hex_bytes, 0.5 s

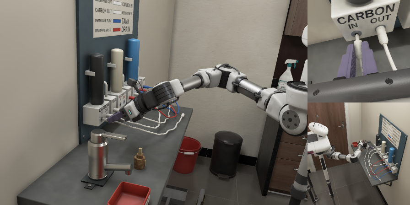R -128 358 865, -80 56 21, 26 1 97, 12. Camera 466, 2 31 95, 100 -7 0

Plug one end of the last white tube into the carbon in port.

849806887800800800FF0
